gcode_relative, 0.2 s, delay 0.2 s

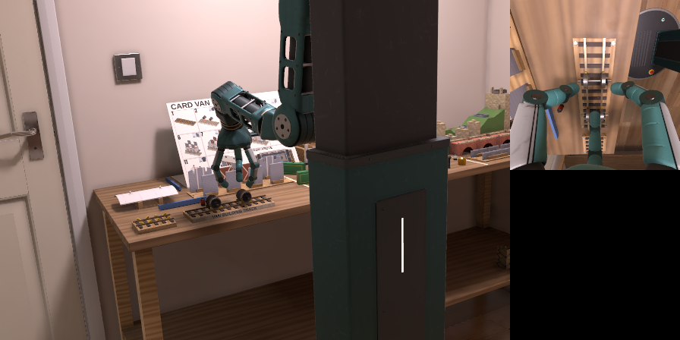R 431 4 81, -2 0 -100, -83 56 2, 56, tips 0 -36 152, 32 18 153, -31 18 152. Base. Camera -787 611 436, 85 -46 -24, -49 -87 -7

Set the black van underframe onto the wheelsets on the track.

G91 G1 X2.4 Y-17.0 Z12.3 A0.0 B0.0 C-4.5 S59.6
M100 (thumb) 0.0 -2.5 0.0
M100 (index) 1.6 1.1 0.0
M100 (middle) -3.8 2.5 -0.5
